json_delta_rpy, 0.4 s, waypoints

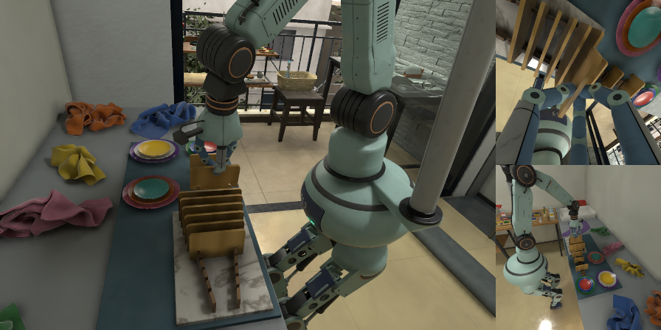R 345 75 189, 0 -19 -98, 0 -98 19, 2, tips 0 -12 146, 6 5 145, -5 5 146. Base. Camera 439 627 548, -24 -81 -53, -97 23 9

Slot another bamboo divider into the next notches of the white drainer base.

{"arm": {"position": {"x": 9.2, "y": 139.4, "z": -12.1}, "rotation": {"roll": -4.9, "pitch": 0.1, "yaw": 0.0}, "grip": 0.03, "thumb": {"thumb_x": 0.0, "thumb_y": 15.9, "thumb_z": -8.6}, "index": {"index_x": -15.7, "index_y": -10.4, "index_z": -11.3}, "middle": {"middle_x": 16.4, "middle_y": -11.9, "middle_z": -12.3}}, "base": {"forward": -0.2, "left": -0.1, "turn_left": 0.0}}
